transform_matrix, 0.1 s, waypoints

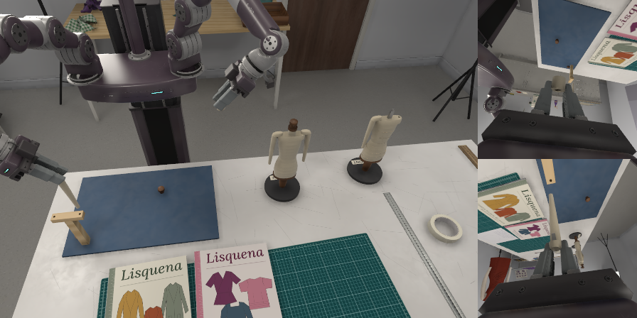R 573 -153 360, 0 64 -77, -100 -1 -1, 18. L 404 278 428, 1 -67 -74, 100 1 0, 24. Base. Camera 1141 231 975, -67 10 -73, 14 99 1
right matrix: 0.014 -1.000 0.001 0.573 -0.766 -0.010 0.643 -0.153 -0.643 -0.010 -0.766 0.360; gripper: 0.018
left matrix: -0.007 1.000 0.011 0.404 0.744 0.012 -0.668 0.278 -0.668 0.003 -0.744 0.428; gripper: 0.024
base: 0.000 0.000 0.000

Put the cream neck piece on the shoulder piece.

right matrix: 0.008 -1.000 0.005 0.575 -0.768 -0.003 0.640 -0.149 -0.640 -0.009 -0.768 0.360; gripper: 0.000
left matrix: -0.007 1.000 0.012 0.406 0.738 0.013 -0.675 0.283 -0.675 0.004 -0.738 0.426; gripper: 0.000
base: 0.018 0.066 0.065
